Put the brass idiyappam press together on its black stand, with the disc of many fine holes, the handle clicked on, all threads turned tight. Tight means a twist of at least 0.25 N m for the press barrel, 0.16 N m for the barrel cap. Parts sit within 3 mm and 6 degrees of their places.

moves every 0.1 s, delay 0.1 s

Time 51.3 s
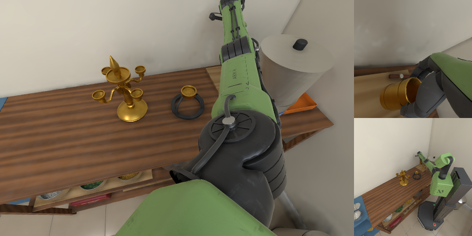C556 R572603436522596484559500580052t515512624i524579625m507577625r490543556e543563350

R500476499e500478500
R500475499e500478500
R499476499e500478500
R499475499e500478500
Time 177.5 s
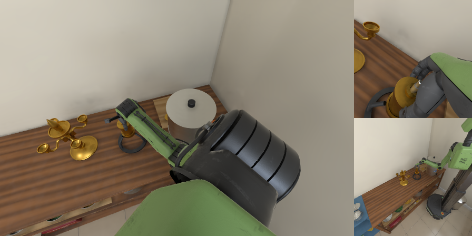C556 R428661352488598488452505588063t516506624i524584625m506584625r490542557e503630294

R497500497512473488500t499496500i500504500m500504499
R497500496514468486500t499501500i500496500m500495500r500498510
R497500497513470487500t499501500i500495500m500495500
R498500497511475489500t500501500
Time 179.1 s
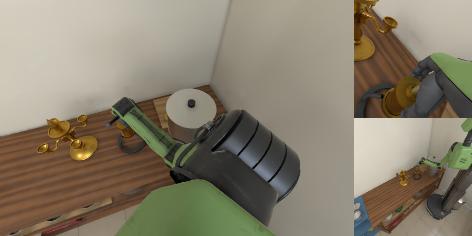C556 R428661352497600491440505580062t513506624i524583625m507583625r490541558e501629294

R502500500496512506500r500501499
R501500500497507504500
R501500500499504502500t507515500r500501499
hold
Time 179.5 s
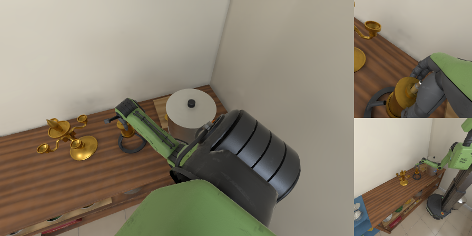C556 R428661352487598487452505588062t512507624i524583625m507583625r490542556e503630293

hold
Rt506511500i499494500m499494499
R500499500t502504500i500498500m500498500
R500497500t500499500i500501500m500501500
R500495500t500498500i500502500m500502500
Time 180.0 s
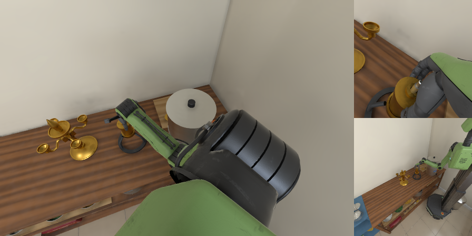C556 R428661352487598487453505588064t512506624i524584625m507585625r490543556e503630294

R500491500t500497500i500503500m500503500
R500485500500501500500t500496500i500504500m500504500
R500473500t501495500i500508500m500507500r500498505
R500463500500501500500t502497500r500499505
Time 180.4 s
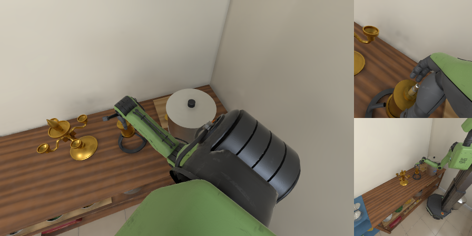C556 R428654352487598487454505588073t512501624i524590626m507590625r490542557e502629295

R500462500t502499500r500500506
R500469500500501500500r500499506
R500482500t501500500
R500493500i499500500
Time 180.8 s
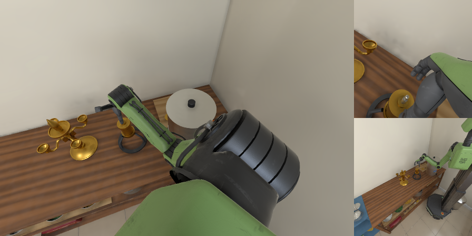C556 R428641352486598488455505589078t514501624i524593626m507593625r490540565e499627298

Rr500500501
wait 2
Rt500498500i499502500m499495499
Rt501495500i497506500m498474491
Rt501491499i494509499m499459473
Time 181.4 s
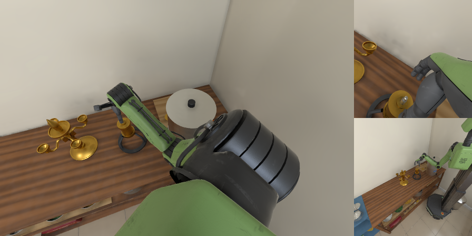C556 R428641352487598488455505589078t515499624i523595626m506589624r490540566e499627299

Rt500490499i493509498m500461460
Ri496506499m498479464
Rm500491480
Ri498501500
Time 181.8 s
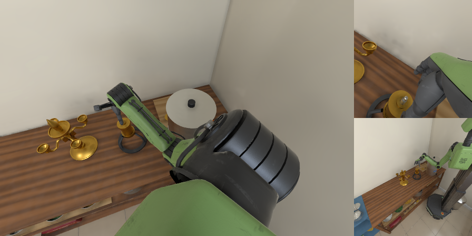C556 R428641352487598488455505589072t515488623i517606624m505545582r490540566e499627298

Rm501499494
R501499500t500508501i499496501
R505494499501501501500t500515501i499487501
R512489497504502504500t501514501i500483502
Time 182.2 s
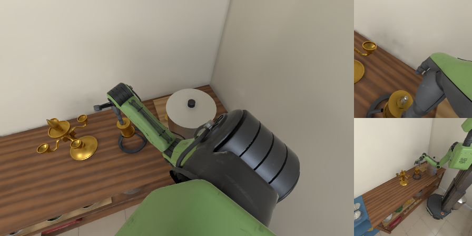C556 R428641352486598488455505589065t515493624i515603625m506544575r490540566e499627298

R529485494509504508500t500512500i500487500
R545483491514505512500t500512500i500488500
R553480494518502511500t500513500i500489500
R554478500521499508500t500506500
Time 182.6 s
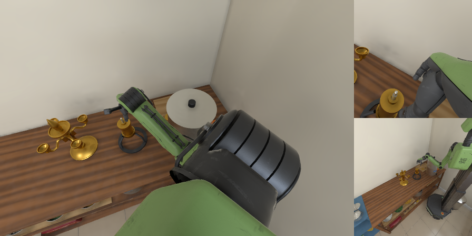C556 R442634350474596504461485591038t515510625i515583625m506544574r490540566e523631295

R547482513521496503500t500504500
R538487525520494499500t500500499i500497500
R529491538518493496500t500502500i500496500
R524493547516493495500t500504500
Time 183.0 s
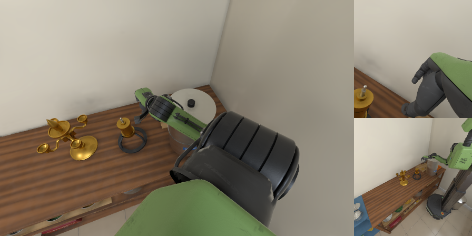C556 R460626358469590530455458579030t515516624i515577626m506544574r490540566e555618307

R521492553513494495500t500505500i500495499
R519490555511495497500t500502500i500499500
R518488555508495499500
R518486555506495500500
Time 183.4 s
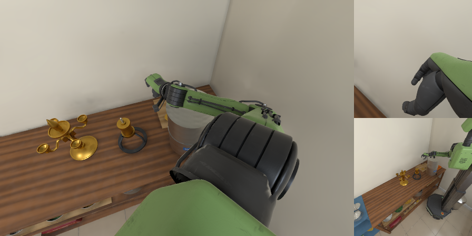C556 R469623381471585544446448566024t515519624i515574625m506544574r490540566e569593325

R518483555503496502500
R520481554500496505500
R522479550495496508500
R525478546490497510500
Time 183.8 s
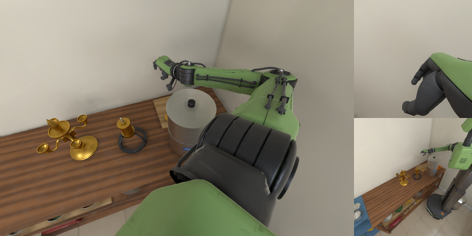C556 R477616404464582543445443561025t515519624i515574626m506544574r490540566e571570335

R529478541486499512500
R532478537482501512500
R534479532480504513500
R535479529480507513500
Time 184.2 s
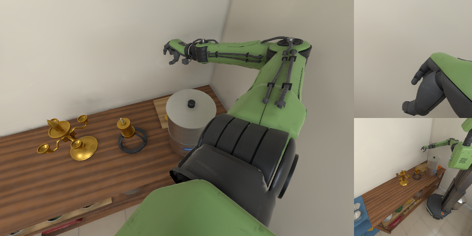C556 R490607421449583524453450573025t515519624i515574626m506544574r490540566e569554339

R536478527481509512500
R537477526482511512500
R537477524484513511500
R537477523486513511500
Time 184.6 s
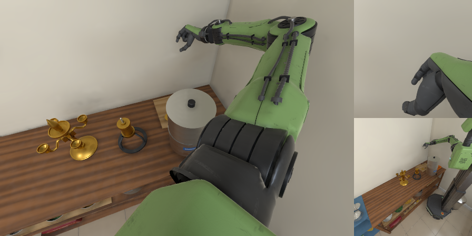C556 R505597432437577510473466590025t515519624i515574626m506544574r490540566e566547341

R537476522488514510500
R537475521489514510500
R536473519491514510500
R534474517493514510500
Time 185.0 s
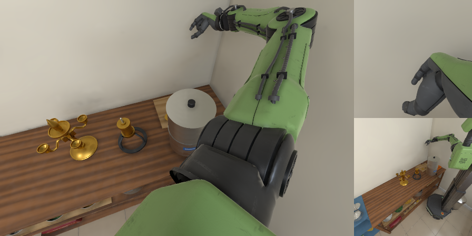C556 R520586441428568511496480598025t515519624i515574626m506544574r490540566e564544342

R529478514495512508500
R521483510496509505500
R511491505498505503500
hold
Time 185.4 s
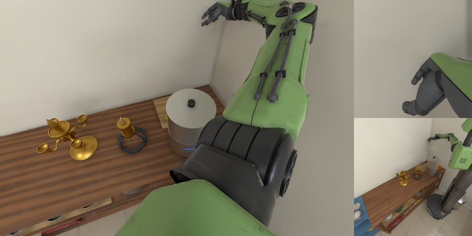C556 R531577447423561517513488599025t515519624i515574626m506544574r490540566e563542342

hold
hold
hold
R500502499
R499506499e500506500
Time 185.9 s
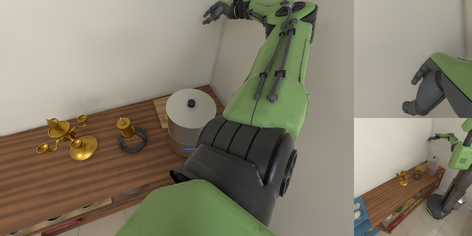C556 R532578447423561518513488598025t515519624i515574626m506544574r490540566e564542342

R499512500e499512500
R500516500e499517500
R500520500e500519500
R500524500e501521500
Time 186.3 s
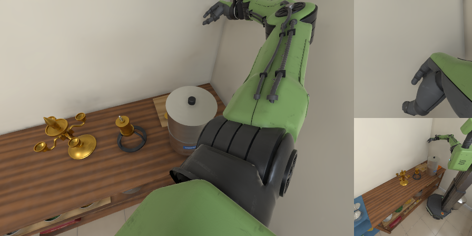C556 R532578447423561518513488598025t515519624i515574626m506544574r490540566e564542342

R500525500e501523500
R500523500e500523500
R499522500e500522500
R499523500e500523500
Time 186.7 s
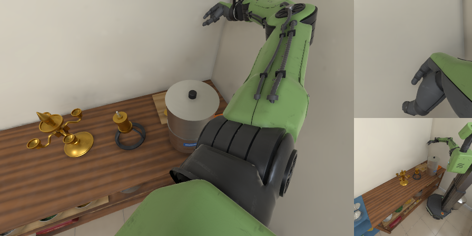C556 R532579447423561518514488598025t515519624i515574626m506544574r490540566e564543342

R500523500e500522500
R500523500e500522500
R500522500e500522500
R500522500e500522500
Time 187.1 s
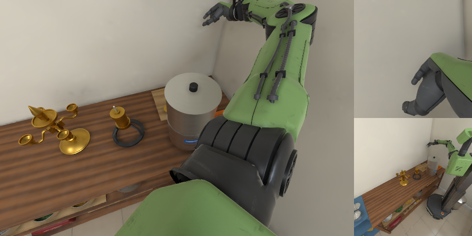C556 R531579447423561518514488598025t515519624i515574626m506544574r490540566e564543342

R500522500e500522500
R499522500e500522500
R499524500e500523500
R500524500e500523500
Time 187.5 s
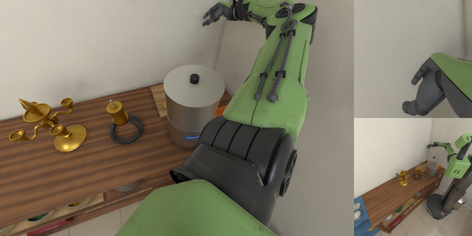C556 R531579447423561518514488598025t515519624i515574626m506544574r490540566e564543342

R500523500e500522500
R500522500e500522500
R500522500e500522500
R500522500e500522500
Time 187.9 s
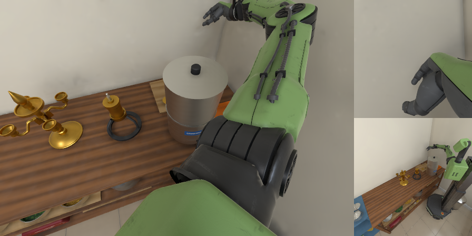C556 R531579447423561518513488598025t515519624i515574626m506544574r490540566e564543342

R500522500e500522500
R500523500e500522500
R500523500e500522500
R500520500e499521500
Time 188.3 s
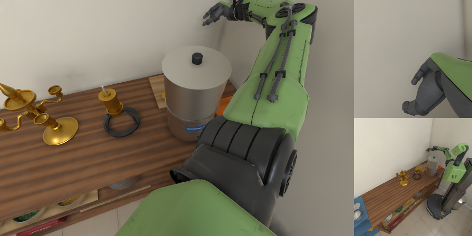C556 R532579447423561518514488598025t515519624i515574626m506544574r490540566e564542342

R499516500e498519501
R499511500e499513501
R500506500e500507500
hold
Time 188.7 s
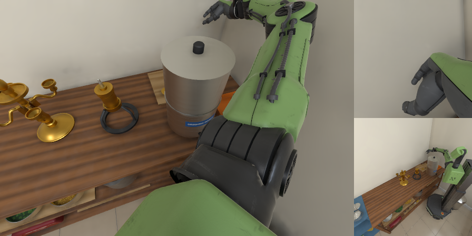C556 R531577447423561518513488598025t515519624i515574626m506544574r490540566e564542342

R500500499
hold
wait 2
R500503499
R500507499e500507500
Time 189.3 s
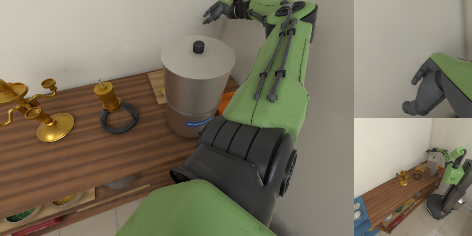C556 R532577447423561518513488598025t515519624i515574626m506544574r490540566e564542342

R500513500e500513500
R499518500e499518500
R499522500e500521500
R500526500e501523500
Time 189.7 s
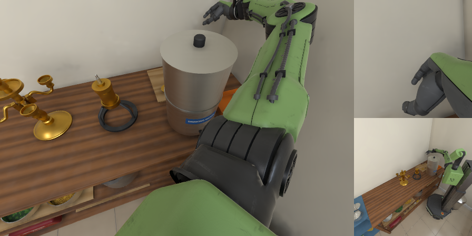C556 R531578447423561518513488598025t515519624i515574626m506544574r490540566e564543342

R500525500e501524500
R500524500e500523500
R500523500e500523500
R500523500e500522500
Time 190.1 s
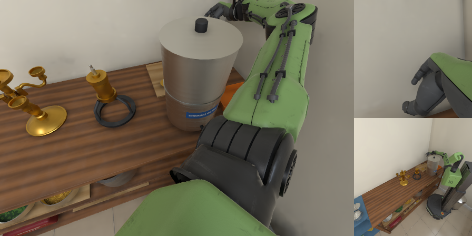C556 R532579447423561518514488598025t515519624i515574626m506544574r490540566e564542342

R500522500e500522500
R500522500e500522500
R500523500e500522500
R499523500e500522500
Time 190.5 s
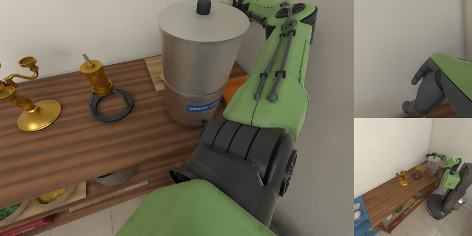C556 R532579447423561518514488598025t515519624i515574626m506544574r490540566e564543342

R499522500e500522500
R500523500e500522500
R500523500e500523500
R500523500e500522500
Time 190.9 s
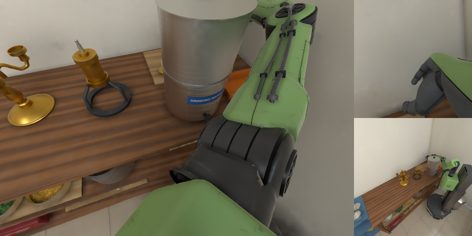C556 R532579447423561518514488598025t515519624i515574626m506544574r490540566e564543342

R500523500e500522500
R500523500e500522500
R500522500e500522500
R500519500e499521500
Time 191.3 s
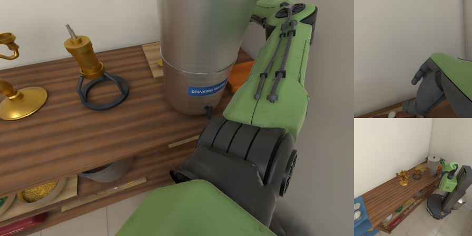C556 R532579447423561518514488598025t515519624i515574626m506544574r490540566e564542342

R500514500e498518501
R499509500e499512501
hold
hold
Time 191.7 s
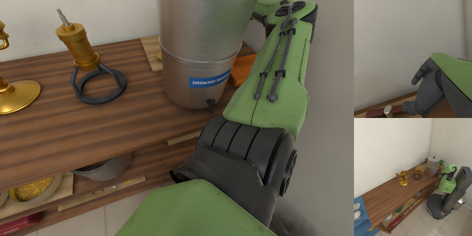C556 R531577447423561518513488598025t515519624i515574626m506544574r490540566e564542342

hold
hold
R494511500499501499500
R488520500499503498500
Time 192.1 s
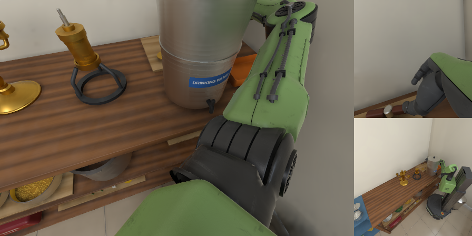C556 R531579447423561518514488598025t515519624i515574626m506544574r490540566e564542342

R484525500499504499500
R484524499499505499500t500504500i500495500
R486519498499504499500i500494500
R490512498500503500500t500504500i500494500
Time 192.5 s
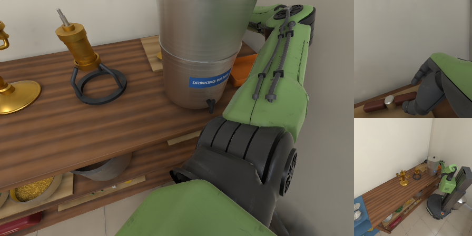C556 R524589447425563522519490598020t515522624i515571626m506544574r490540566e564544342

R495506499t500504500i500494500
Rt500504500i500494500
Rt499504500i500494500
Rt499504500i500493500
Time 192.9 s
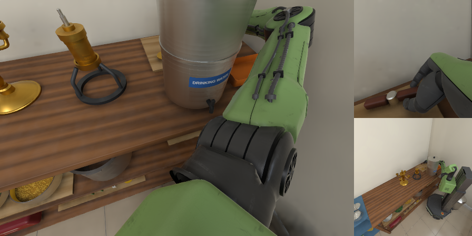C556 R523590446425563523521490597013t516526624i516564626m506544574r490540566e564544342

Rt499505500i500493500
Rt499505500i501493500
Rt499505499i501493498
Rt501516495i503483493m500500498r500500498
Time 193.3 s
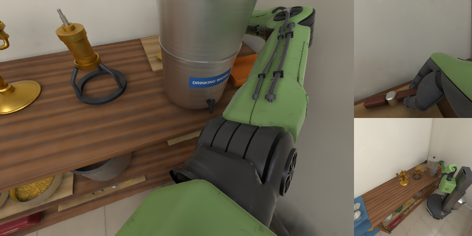C556 R523590446425563523521490597008t516528625i516559627m506544574r490540566e564544342

Rt501519494i503482492m500500497r500500497
Rt500516495i502487495m500500497
Rm500500497r500500497
Rm500500497r500500497
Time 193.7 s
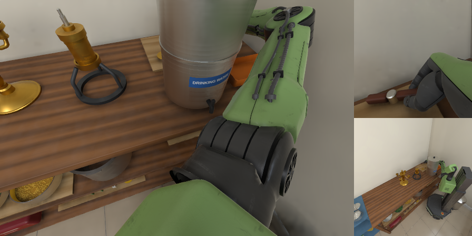C556 R523590446425563523521489597007t516529624i516557625m506544571r490540562e564544342

Rt500514496m500500497
Rm500500497r500500497
hold
R500495500m500500497r500501497e500495500
R500487500e500487500
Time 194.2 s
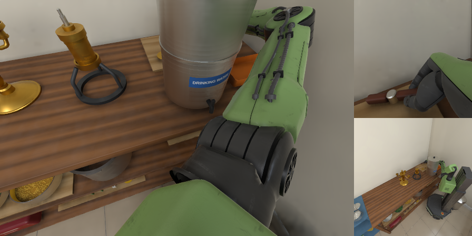C556 R523590446425563523521490597007t516529624i516557625m506544567r490540558e564544342

R499478500t501515496m500500497e499479500
R499473499r500501499e499476500
R500473499e499476500
R500477499t502516495i502486495m500501499r500501499e500477500
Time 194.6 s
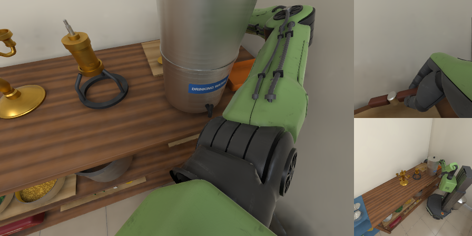C556 R523589447425563523521490597007t515529624i516557625m506544564r490542556e564542342

R500484499t502520493i503483493m500501499r499501499e501481500
R500493499t503523492i504480491e501490500
Rt503525491i504477490r500501500
Rt503528489i505475488
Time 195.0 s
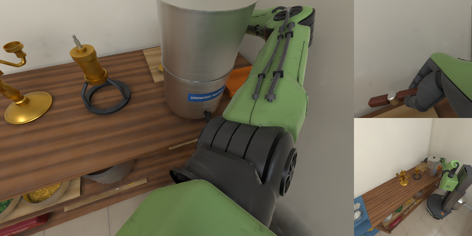C556 R523590446426563523521489597007t516529624i517557625m506545563r489543555e564544342

R500499500t504530488i505472486
Ri504472486
Rt504530487
R500498500
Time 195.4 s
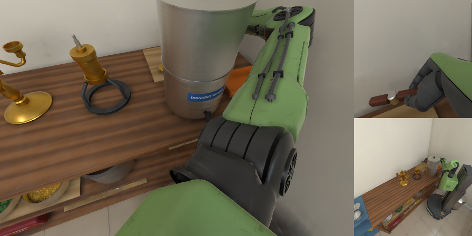C556 R523590446425563523521489597006t516530624i516557625m506545563r490543556e564544342

R500495500e500494500
R500491499e500490500
R499487499e500487500
R500485499e500485500
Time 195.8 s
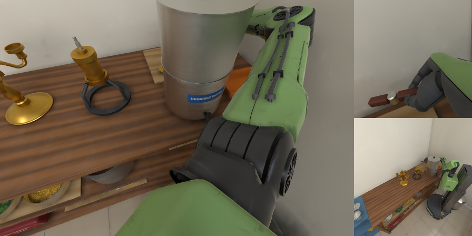C556 R523590446425563523521490597006t516530624i517557625m506545563r490543556e564544342

R500482500t503522492i503479490m500500499e500482500
R500479500t503514496i502487495r500500499e500479500
R500476499t503513496e499478500
R500473499i498487495e499476501
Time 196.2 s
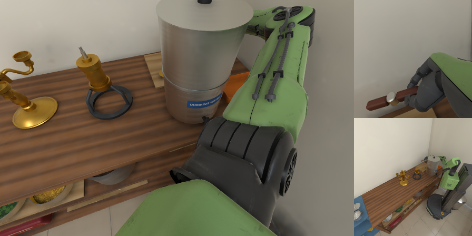C556 R523590446425563523521490597006t515530624i520557626m506545562r490543556e564544342

R500472499t503516495i500486494e499475501
R499474499t503519494i502483493m500500501r500500501e499476501
R499476499t502520494i503482493e499477500
R500476499t502522493i504481492e499477500
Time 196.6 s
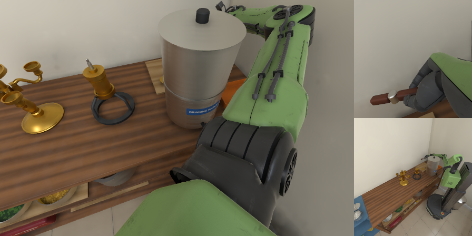C556 R523589447425562522520490597007t517530624i516557625m506545562r490543555e564544342

R500476499t502524491i504478490e500477500
R500477498t502525490i504476489e500477500
R500476498t503526489i501474487e500477500
R500475499t504528489i504473487e499477500
